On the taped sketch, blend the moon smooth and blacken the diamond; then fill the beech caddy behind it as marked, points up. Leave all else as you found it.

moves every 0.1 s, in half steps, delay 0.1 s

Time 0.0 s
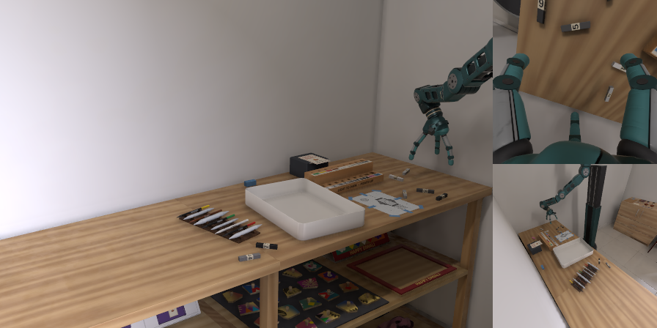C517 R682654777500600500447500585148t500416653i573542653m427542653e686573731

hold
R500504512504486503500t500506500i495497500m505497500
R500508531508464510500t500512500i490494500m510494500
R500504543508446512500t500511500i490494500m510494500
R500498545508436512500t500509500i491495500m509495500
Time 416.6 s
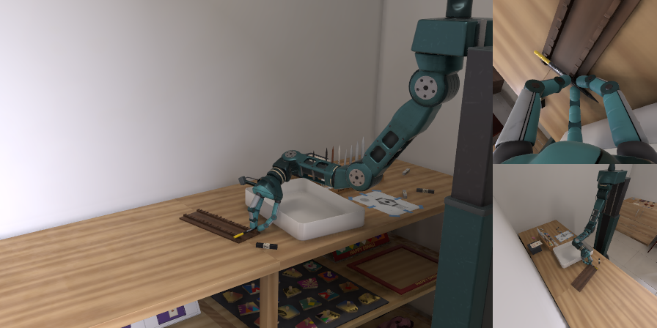C517 R510677665468589466561547564010t500484653i510506653m490506653e590631653

Ri490494496m512493495
Ri489493495m513493494
Ri486492492m514492491
Ri486492491m514492491
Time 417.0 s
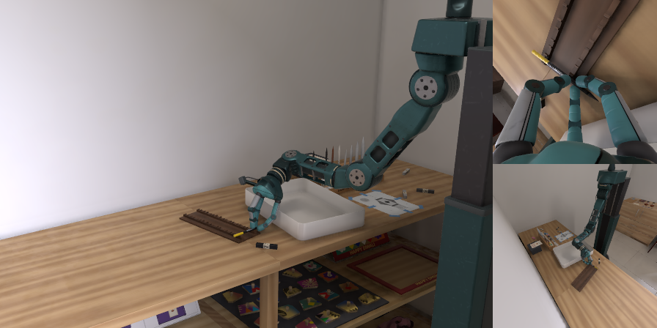C517 R510677665468589466561547564009t500484653i509505654m491505654e590631653

hold
hold
R499472506502500500500
R497442518505498497500
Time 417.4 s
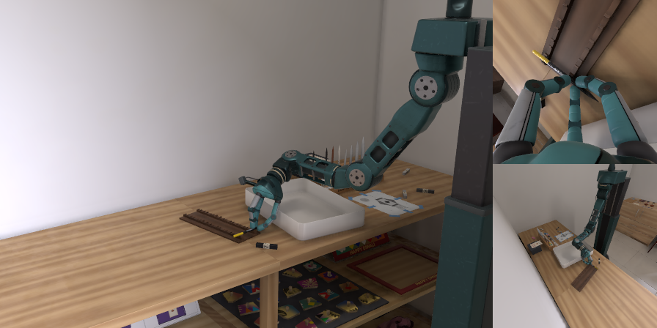C517 R510675665468589467561546564008t500484653i509505653m491505653e590631653

R494432552516496491500i494496496m506496496
R494434584527494487500i491495494m509495494
R499436602532494484500i489494493m511494493
R506442605532494482500i486492492m513492492
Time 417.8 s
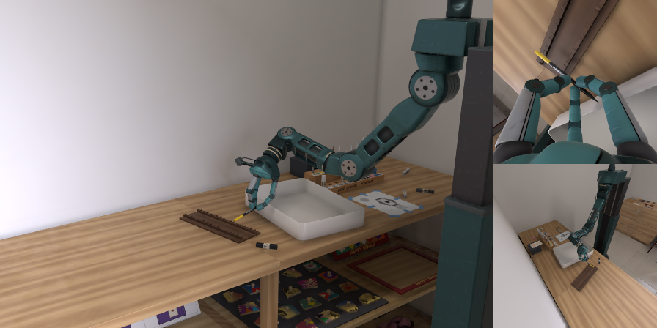C517 R509661681477596482562529573009t500484653i509505653m491505653e582622662

R515444605532496482500i486492491m514492491
R523446602534496484500
R534452602534494484500
R542458602534492482500
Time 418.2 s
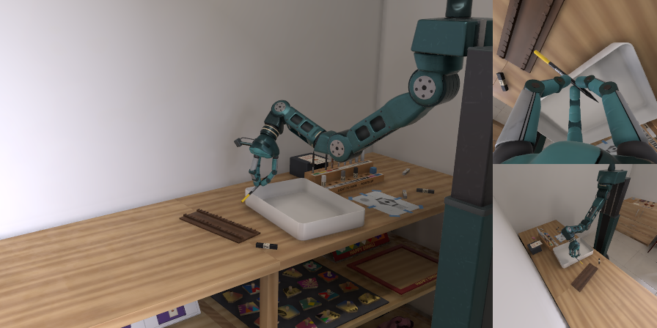C517 R515650705490599505561502579008t500484653i509505653m491505653e577611671

R548466603534492482500
R550472603534492482500
R550476603532494482500
R552480603532496480500
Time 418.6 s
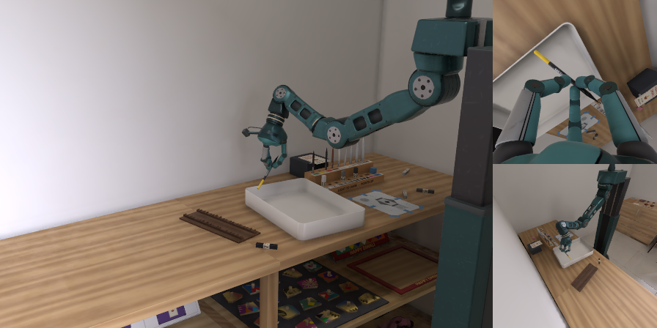C517 R526643728503596529555474580008t500484653i509505653m491505653e576603678

R549482605530498479500
R547482605530500481500
R549478605532500480500
R552478603533498478500
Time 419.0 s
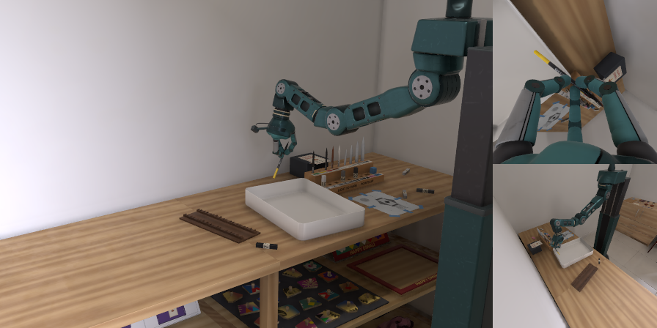C517 R538639752517585550548449571008t500484653i509505653m491505653e577594685

R554474602535496478500
R559474597535492476500
R572476581537484475500
R583482558537480475500
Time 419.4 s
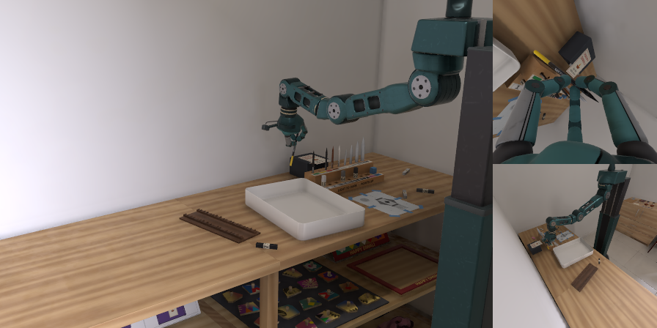C517 R552632773526565571532425557008t500484653i509505653m491505653e580591688

R583494516529482477500
R577502480522486482500
R562514465514490488500
R543528467507496493500
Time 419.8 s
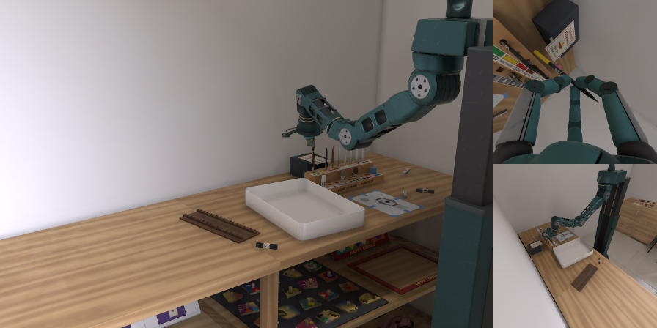C517 R568632772524549584515413546008t500484653i509505653m491505653e590613680

R522534482505498497500
R507534495
R500522500
R498510500500502500500
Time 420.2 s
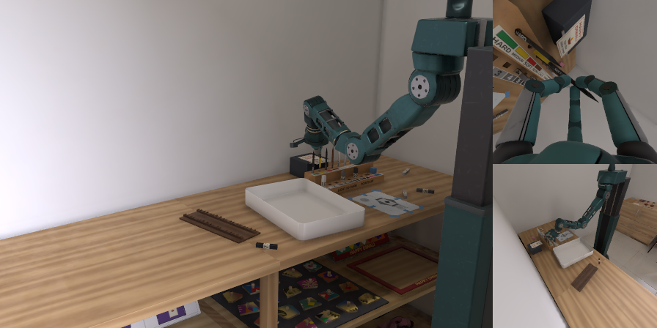C517 R571639770524547585513412545008t500484653i509505653m491505653e593618676

hold
hold
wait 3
R500500500
R500504500500500502500
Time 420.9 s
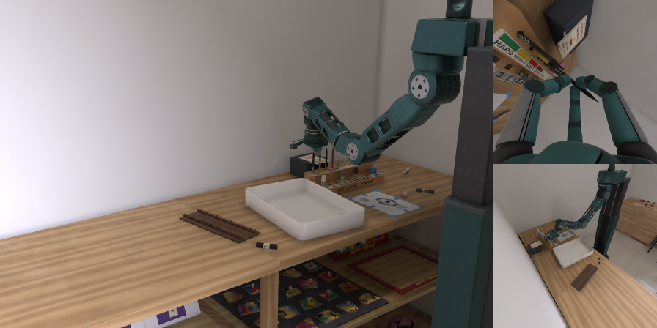C517 R571639770525547585513412545008t500484653i509505653m491505653e592618676

R500508500502500502500
R500508500
R500508500
R500508500
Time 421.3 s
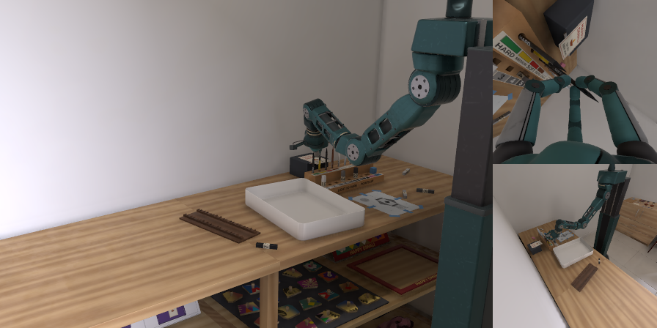C517 R571640770524546585514411544008t500484653i509505653m491505653e593619675

R500508500
R500508500
R500508500
R500508500
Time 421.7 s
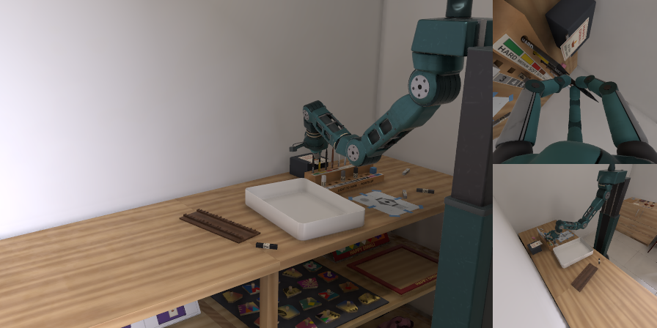C517 R571642770524546585514411544008t500484653i509505653m491505653e593619675

R500508500
hold
hold
hold
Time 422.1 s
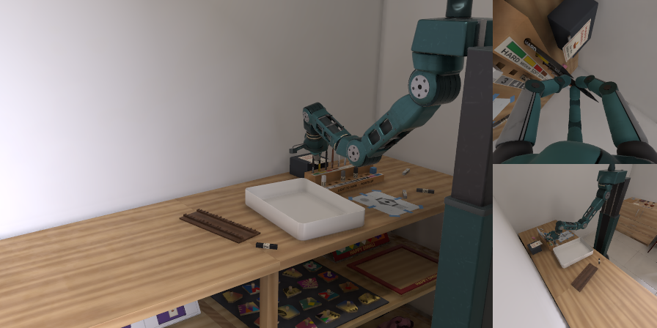C517 R571643770524546585514411544008t500484653i509505653m491505653e593619675

R500508500
R500520500
R500530500
R500536500
R500540498
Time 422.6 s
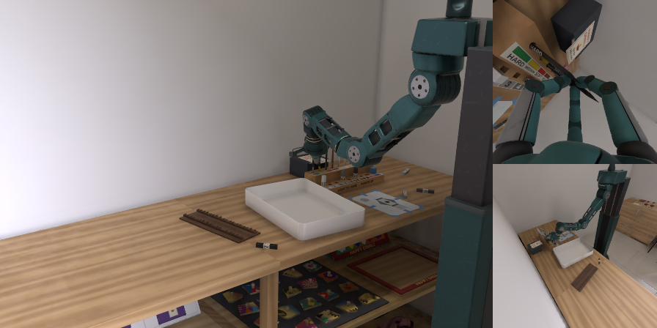C517 R571648770525546585514411544008t500484653i509505653m491505653e594621674

R500538498
R500528500
R500518500
hold
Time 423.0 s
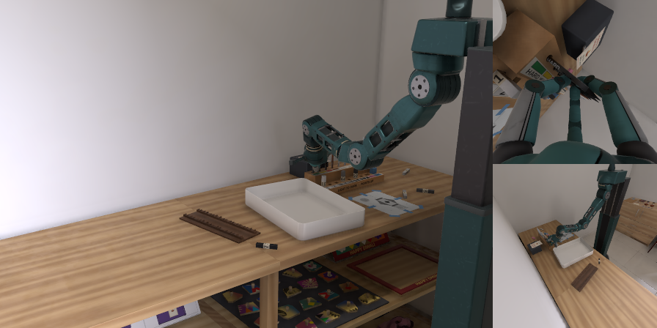C517 R571655770525546585514411544008t500484653i509505653m491505653e594622673

hold
hold
R500500500i507504500m494503500
Rm493504500
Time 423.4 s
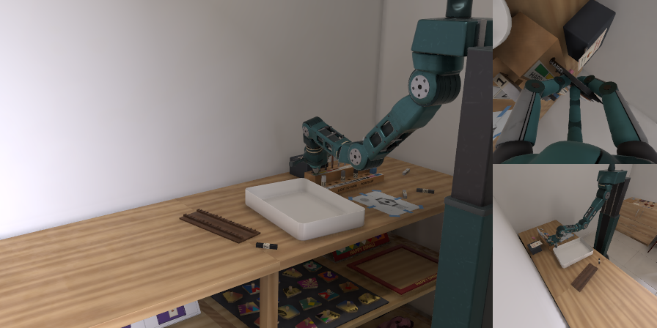C517 R571656770524546585514411544009t500484653i510506652m490506653e594622673

Ri507504499m493504499
Ri505503500m495503500
Ri501500500m500500501
Ri499499501m502499501
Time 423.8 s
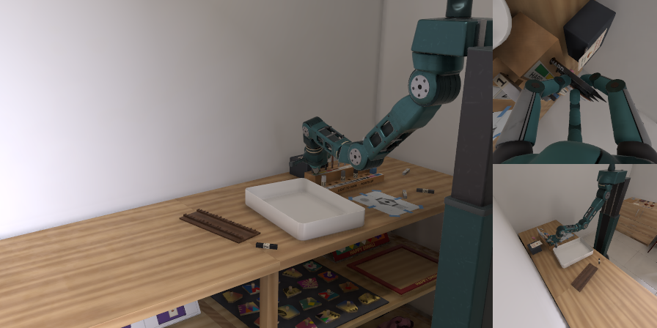C517 R571656770524546585514411544020t500484653i516509652m484509652e594622673

Ri498499501
Ri498499500
hold
hold
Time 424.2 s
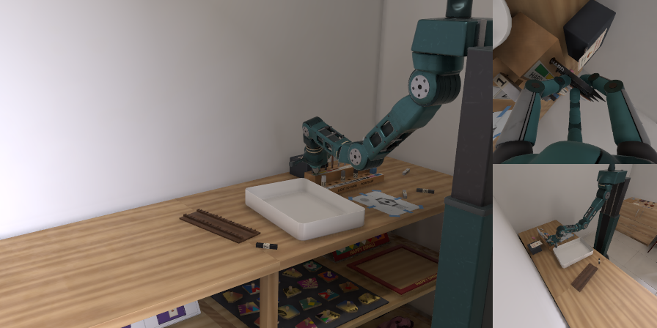C517 R571656770524546585514411544016t500484653i514508652m486508653e594622673

R498468491t500496500i503502500m497502500
R493436482500498498500
R482422466504490491500
R472428452508480479500
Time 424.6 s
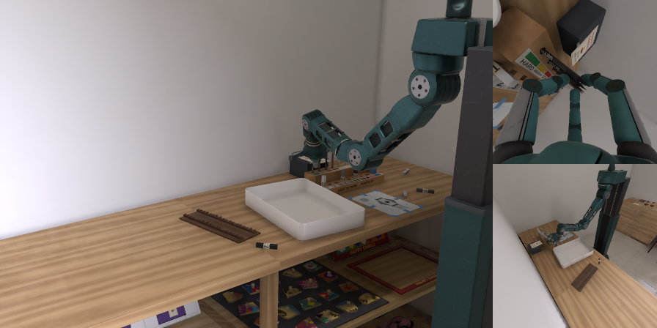C517 R569645766523545586510411544023t500480653i517510652m483510653e593622671

R459458437513466466500
R451492426515456454500
R453510418518452448500
R457510415518452446500
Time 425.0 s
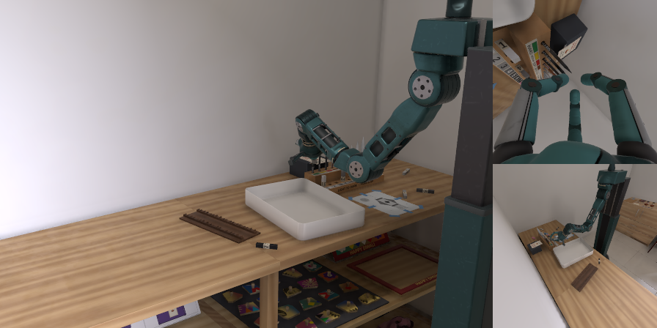C517 R559640751506531595470410531024t500480653i517510653m483510653e593631657

R463508414518452446500
R467504416518454446500
R471504417520454447500
R475504418520452447500
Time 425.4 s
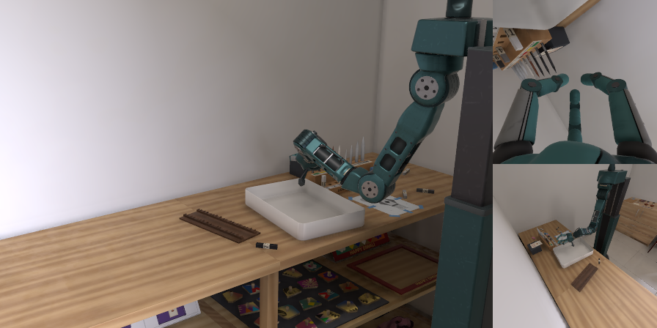C517 R551641732482520596430429501024t500480653i517510653m483510653e600639641

R478502423520452447500
R478502425520452447500
R477504428522452449500
R476504432522450451500
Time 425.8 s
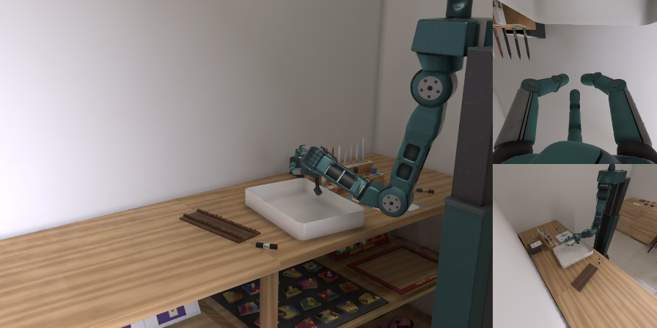C517 R545641715455519587414463464024t500480653i517510653m483510653e612643630

R474506434522448451500
R472510436521448453500
R470514435523448455500
R466516432523446455500
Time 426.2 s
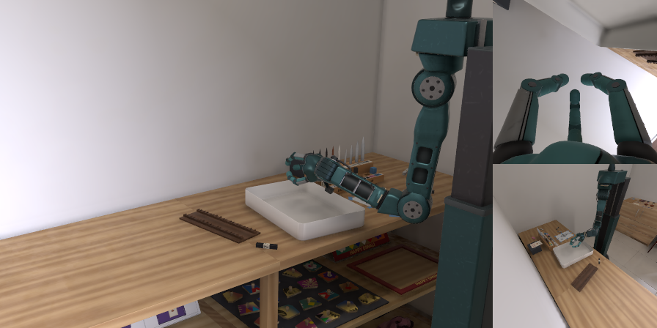C517 R538643700432527568429502429024t500480653i517510653m483510653e624645624

R465518428523446455500
R466520424524444458500
R468522423526444458500
R468520421530448459500
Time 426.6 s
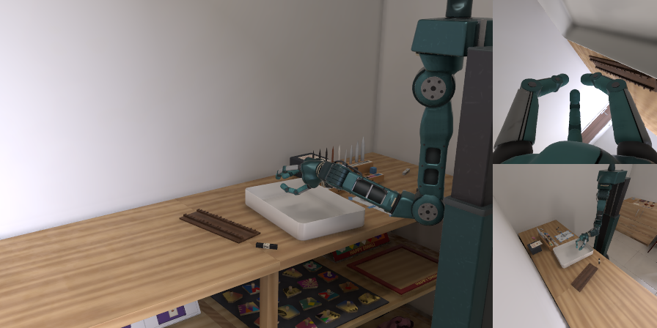C517 R530648683420542544469534411024t500480653i517510653m483510653e631644621

R470522421533450457500
R473524419535450458500
R477524418536450460500
R481524419540450461500
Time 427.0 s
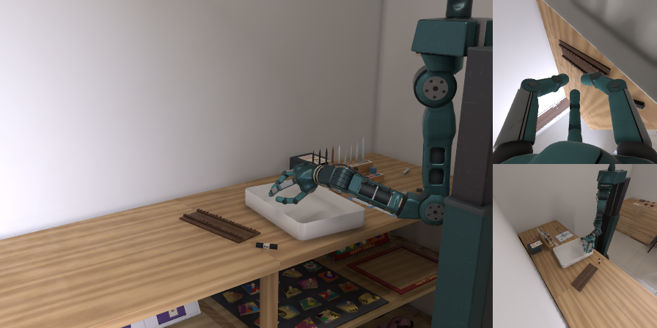C517 R524654665423558527517559421024t500480653i517510653m483510653e634644622

R485528420542450463500
R489532419541450467500
R495534420540450471500
R500536425539450477500
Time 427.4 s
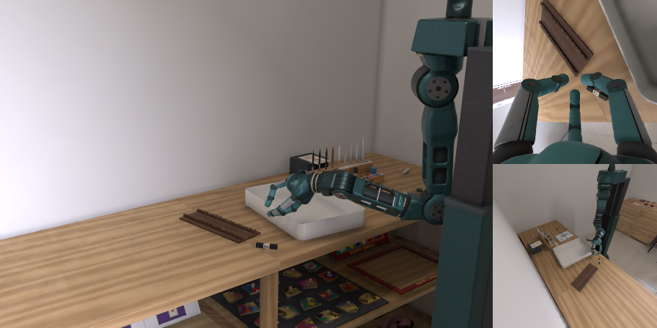C517 R521660647431570520557569456024t500480653i517510653m483510653e636644623

R504532438531456486500
R505526454522468492500
R505516474511482496500
hold
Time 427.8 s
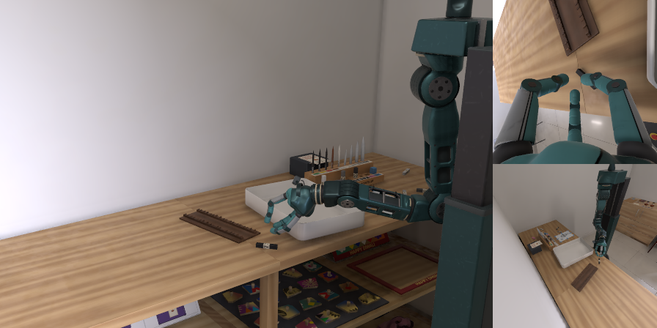C517 R522666636432572516570570484024t500480653i517510653m483510653e639644623

hold
hold
R500504500
R500518500e500518500
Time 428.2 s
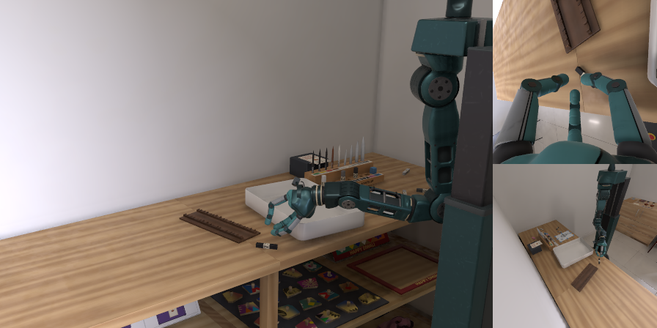C517 R522666636432572516570570484024t500480653i517510653m483510653e639644623

R500532500e500536500
R500538502e500542500
R500532500e500536500
R500520500e500522500
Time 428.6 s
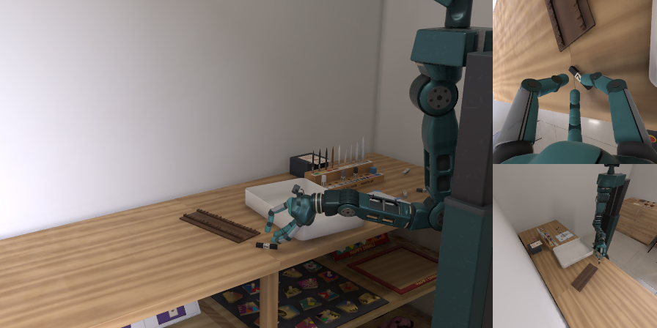C517 R522674636432572516570570484024t500480653i517510653m483510653e639651623

hold
hold
hold
hold
R502510498500498500500
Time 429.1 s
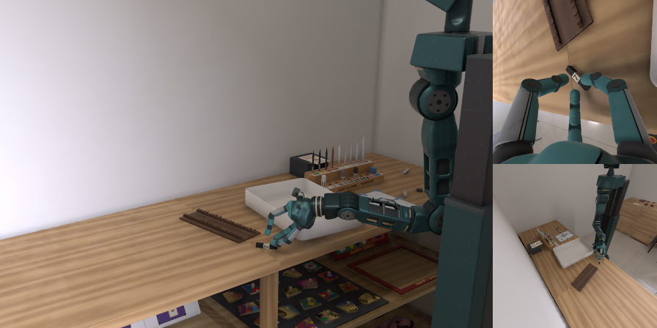C517 R522674636432572516570570484024t500480653i517510653m483510653e639652623

R505520497
R502522498
R500518500
R500510500
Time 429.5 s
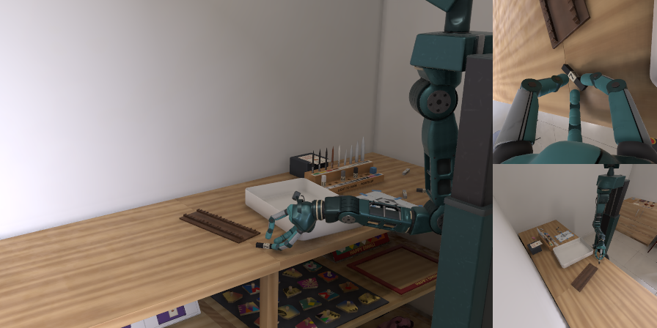C517 R522678636432572515570570485024t500480653i517510653m483510653e640652623

hold
hold
R500502500t500503500i497499500m503498500
R500504500t500506500i496497500m505497500
R500504500m505497500
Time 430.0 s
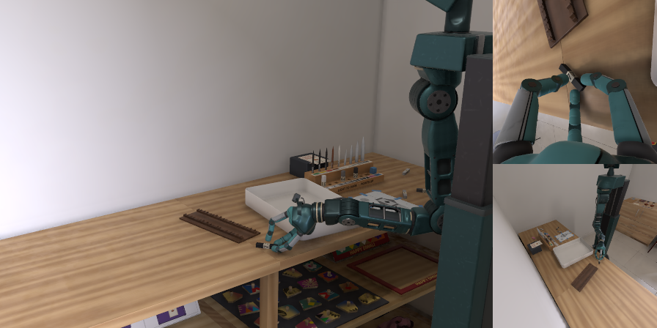C517 R522679636432572515570570485021t500481653i516509652m484509653e640652623

R500504500t500506500i496497500m505497500
Rt500501499i499499499m502499499
Rt500504498i494497497m506496496
Rt500508495i487493493m513492492
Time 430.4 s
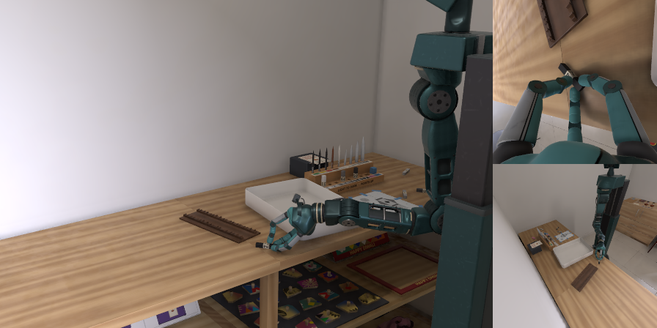C517 R522679636432572515570570485012t500487652i514508653m488507653e640652623

Rt500514492i481489488m520489487
Ri481489488m520489487
Rt500506497
Rt500502499i481489488
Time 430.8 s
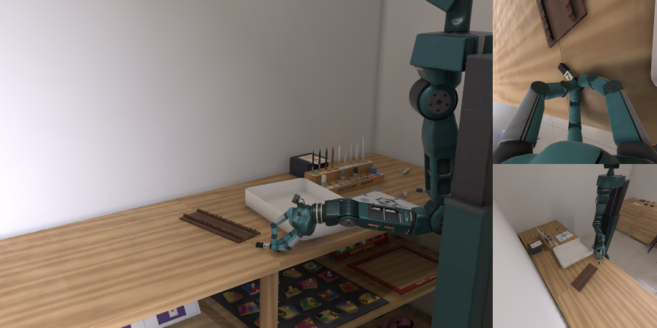C517 R522680636432572515570570485003t500498646i512507652m489506652e640652623

hold
hold
R496470509498504500500m520489487
R494438523494512499500m520489487
R491416547486526499500m520489487
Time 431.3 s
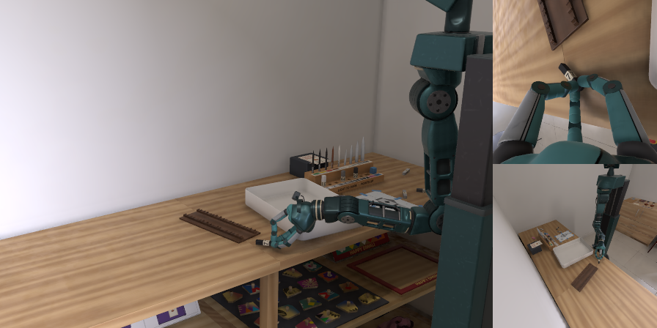C517 R522673638433572516570569480003t500498646i512507652m489506652e638652623

R495410570476540499500m520489487
R504410584469550504500t500501500m520489487
R516414588464556507500m520489487
R531420591462558509500m520489487
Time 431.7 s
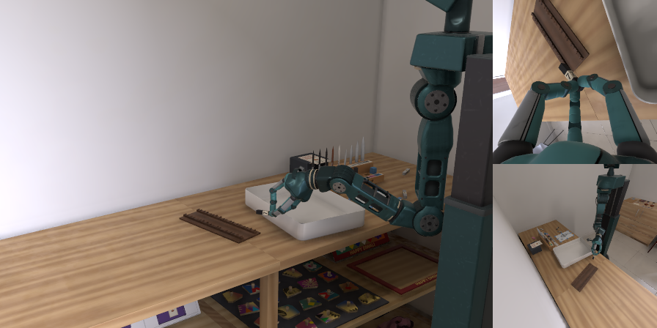C517 R523654655437575522555562444003t500498646i512507652m489506652e626653623

R543432594459558513500i480490487m520490486
R551446593458558518500i480490487
R559458595457558522500i480490487m520490486
R566472600461556523500i480490488m520490487
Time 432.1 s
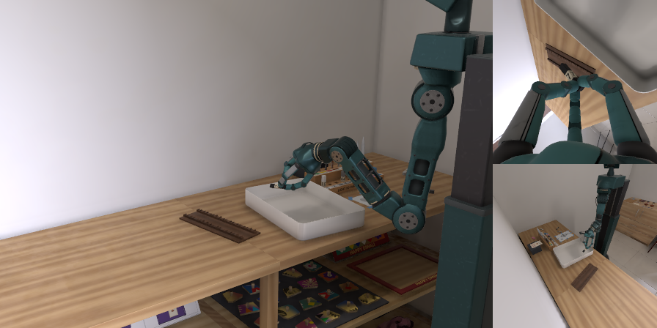C517 R534642675437574524516542411003t500498646i512507652m489506652e616653627

R572486603465554524500i480490488m520490487
R576494602467554524500i480490488m520490487
R579498600469552525500i480490488m520490487
R579502600471550523500i480490487m520490487
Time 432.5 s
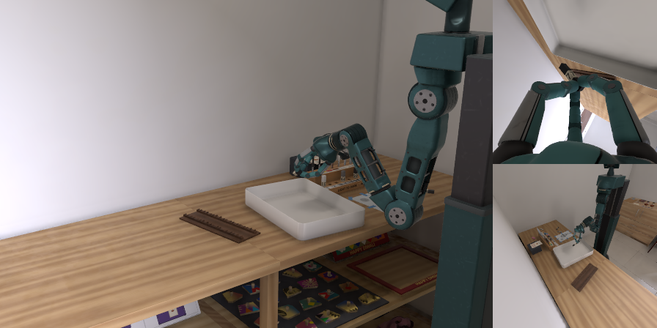C517 R550640697434569530473516405003t500498646i512507652m489506652e616652633

R579504598474548521500i480491487m520490487
R579500598474548519500i480491487m520491487
R579498597472548517500i480491488m520491487
R579494598470548517500i480491488m520491487
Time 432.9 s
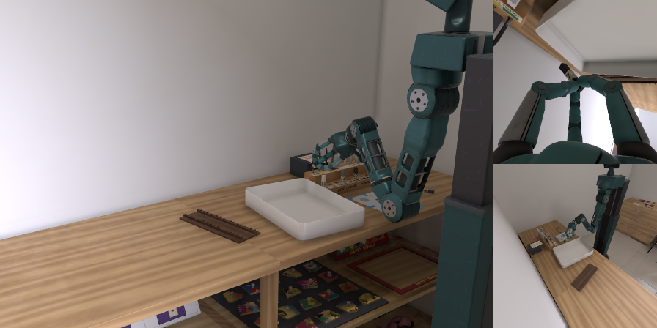C517 R568640719436566540441491420003t500498646i512507651m489506652e615650644

R579492598470548519500i480491488m520491487
R577490598470548521500i480491488m520491487
R575490600467548522500i480491488m520491487
R570492603465550526500i480491488m520491487
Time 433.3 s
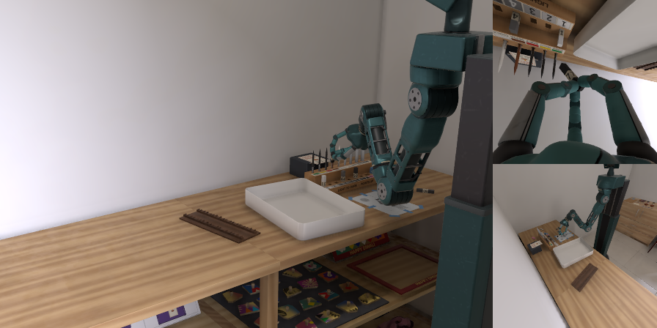C517 R585638741441566546421463451003t500498646i512507651m489506652e616643663

R568496604466552528500i480491488m520491487
R564506602466554530500i480491488m520491487
R561518599465556532500i480491488m521491487
R558528590465556532500i480491488m521491487
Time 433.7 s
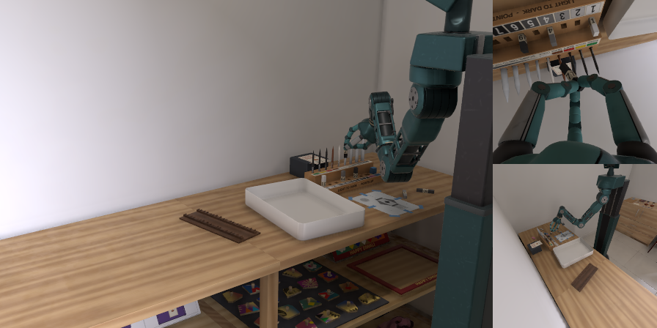C517 R600639764445565552423437497003t500498646i512507651m489506652e622631681

R558536580468558531500i480491488m521491487
R556546570468560529500i480492488m521491487
R553556555468556527500i480492488m521491487
R542560536474546519500i479492488m521492487
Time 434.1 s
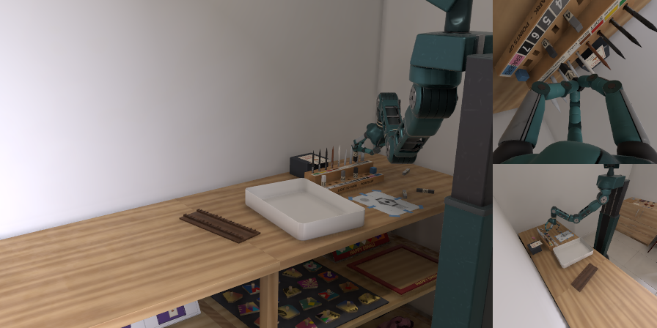C517 R613649779453567557448427543003t500498646i512507651m489506652e628620692

R529556520481532513500i479492488m521492487
R515546509491516506500i479492488m521492487
R504536501i479492488m521492487
R498520498i479492488m521492487
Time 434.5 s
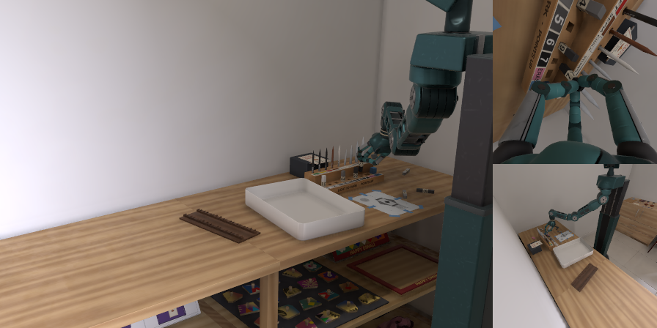C517 R617659782458569558460428557003t500498646i512507652m489506652e630617693

Ri479492488m521492487
Ri479492488m521492487
R500500500i479492487m521492487
Ri479492487m521492487
R500500500i479492487m521492487
Ri479492488m521492487
Ri479492488m521492487
Ri479492488m521492487
Ri479493487m522492487
R500500500500500498500i479493487m522493487
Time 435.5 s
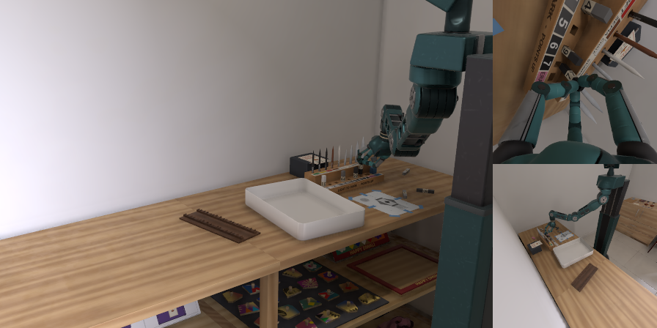C517 R617660782458569558460428556003t500498646i512507652m489506652e630617693

R502502500497500493500i479493487m522493487
R504504501494498491500i479493487m522493486
R504506501495498493500t500501500i479493487m522493486
R500508500t500500501i479493487m522493486
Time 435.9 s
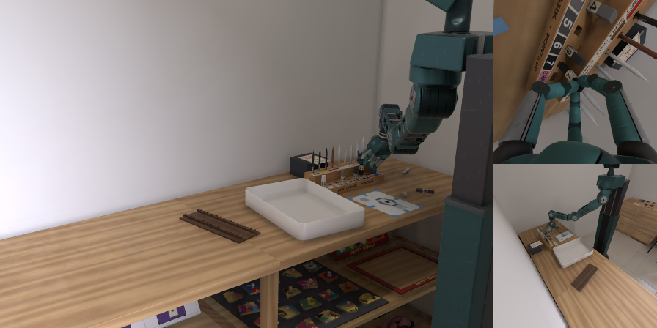C517 R617661782461573556456432558003t500498646i512507651m489506652e629615695

R500510500i479493487m522493486
R500510500t500500499i479493488m522493487
R500510500t500500499i479493487m522493486
R500512500i479493488m522493487
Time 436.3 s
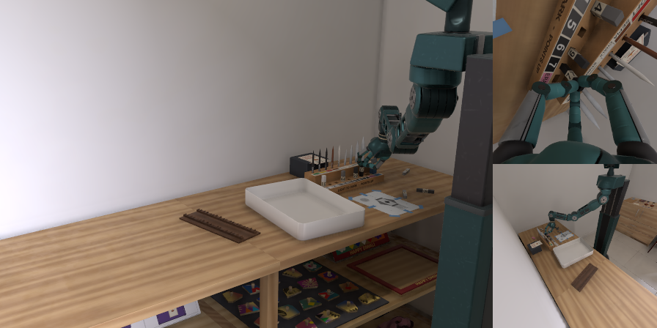C517 R617663782461573556455432558003t500497646i512507651m489506652e629616694

R500512500i479493487m522493486
R500510500t500500501i479493488m522493487
Ri479493488m522493487
Ri478493487m522493486
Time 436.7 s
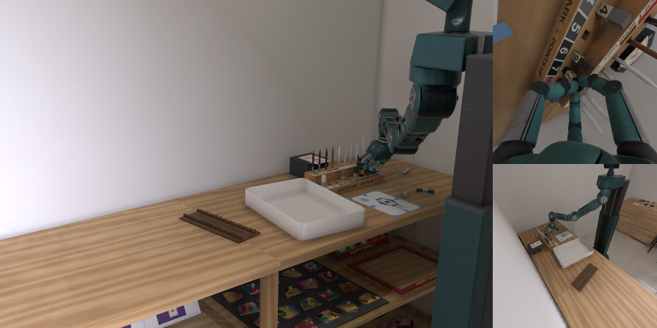C517 R617666782461573556455432558003t500497647i512507651m489506652e629616694

Ri478493487m522493486
Ri478493488m522493487
Ri484494491m517494491
R500502500i494498497m506498497
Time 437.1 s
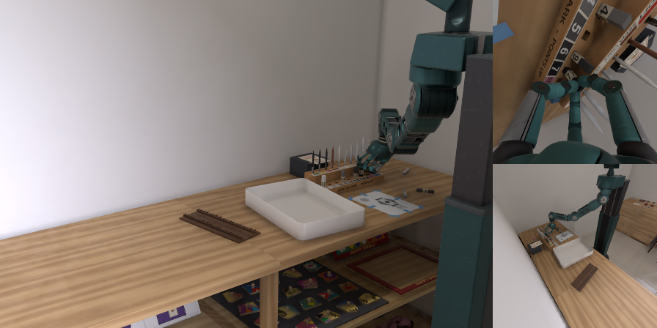C517 R617666782461573556455432558003t500497647i512507652m489506652e629616694

Ri501500500m499500500
R500502500t500498500
Rt500497500i501501499m499501499
Rt500496500i501501499m499501499
